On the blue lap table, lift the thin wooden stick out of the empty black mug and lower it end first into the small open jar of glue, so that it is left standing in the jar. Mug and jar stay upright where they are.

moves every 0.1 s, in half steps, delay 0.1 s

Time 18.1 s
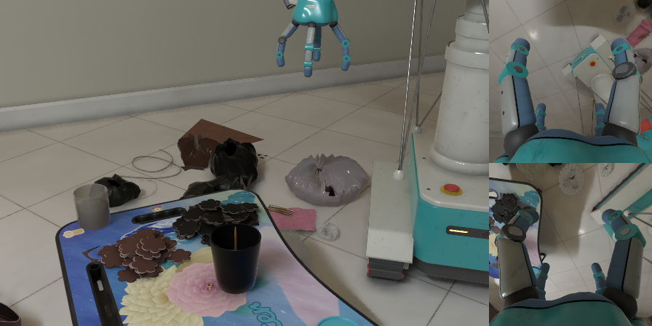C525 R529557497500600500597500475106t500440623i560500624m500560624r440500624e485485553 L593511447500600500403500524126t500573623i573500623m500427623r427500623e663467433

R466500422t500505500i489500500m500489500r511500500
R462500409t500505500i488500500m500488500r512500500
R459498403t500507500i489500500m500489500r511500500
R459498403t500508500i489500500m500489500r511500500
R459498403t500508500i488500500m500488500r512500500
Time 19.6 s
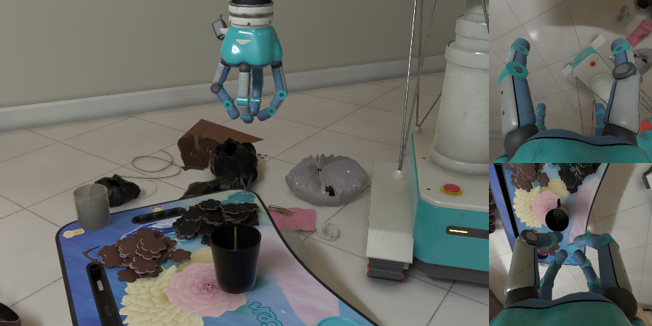C525 R498558424500600500597500476026t500477621i516500620m500516620r484500620e502497498 L593511447500600500403500524126t500573623i573500623m500427623r427500623e663467433

R483498466
R489498477
R494496489m500505501r495500501
R497496497
hold
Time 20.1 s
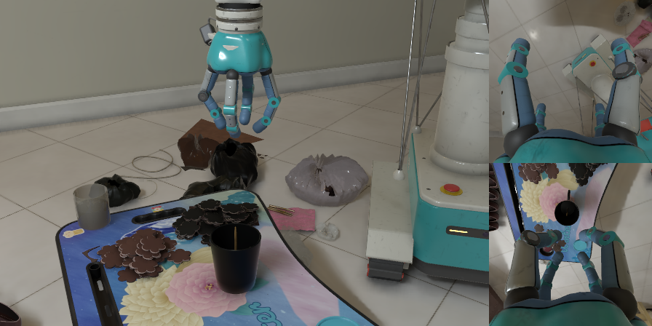C525 R494558417500600500597500475036t500475623i525500623m500525623r475500623e509495488 L593511447500600500403500524126t500573623i573500623m500427623r427500623e663467433

hold
hold
hold
hold
R500494500
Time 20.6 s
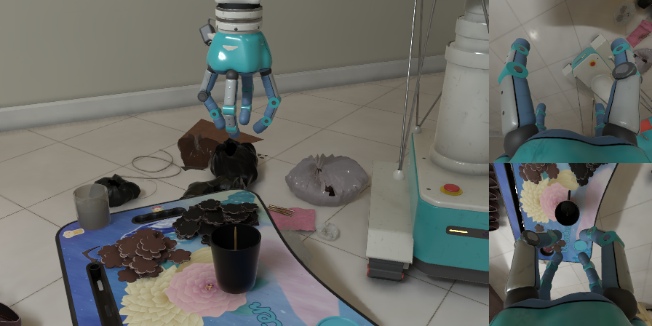C525 R494558417500600499597500475037t500475623i526500623m500526623r474500623e509495488 L593511447500600500403500524126t500573623i573500623m500427623r427500623e663467433

hold
hold
hold
R501498501
R500508503e500514500 L499506501e500506497
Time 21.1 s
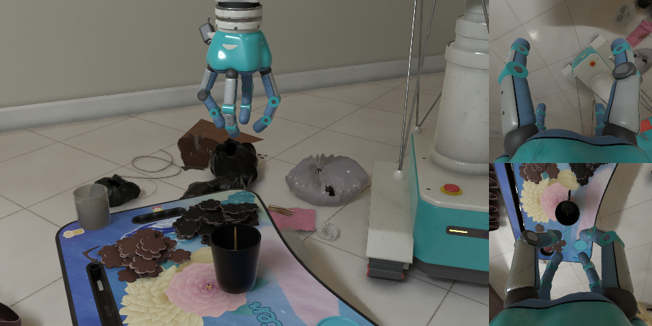C525 R494557417500600499597500475037t500475623i526500623m500526623r474500623e509495488 L593511447500600500403500524126t500573623i573500623m500427623r427500623e663467433

R501522504e499534501 L500520500e499516493
R501538504503500500500e497550500 L500536500e499530490
R501546501e496558499 L500544500501500499500e499540487
R500550500e494560500 L501550501e499546487
R499548501e491558503 L501548501e499546487
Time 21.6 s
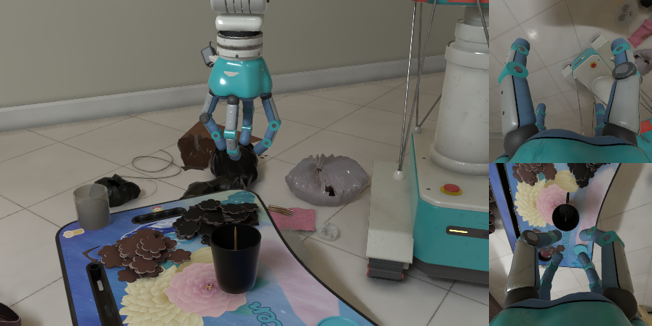C525 R495566418500600501597501475038t500475623i526500623m500526623r474500623e509504488 L593519447501600501403500524126t500573623i573500623m500427623r427500623e663473431

R500542503e491554503 L500542503e499544487
R501534501e489550503 L499534501e497542489
R500532500e489550503 L500534500e499542487
R500538500e490552501 L501538501e497544486
R500540500e490552501 L501540501e497544486
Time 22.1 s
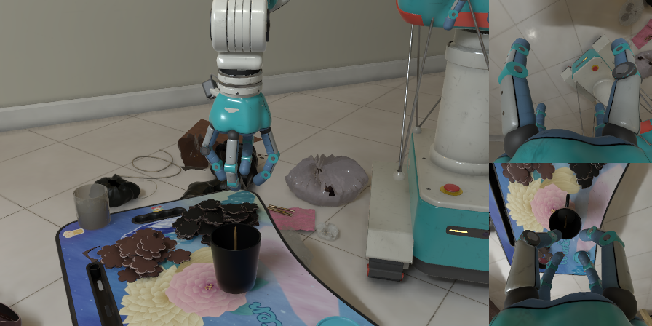C525 R494579418499600501597501475038t500475623i526500623m500526623r474500623e506519489 L593532447501600501403501524126t500573623i573500623m500427623r427500623e662485428

R500538500e489552503 L500538503e497544486
R499536501e489552503 L500538503e497546486
R500534500e489550503 L500536500e497544486
R500530500e489550503 L500532500e497542486
R500520500e486548503 L501524501499500501500e495538486
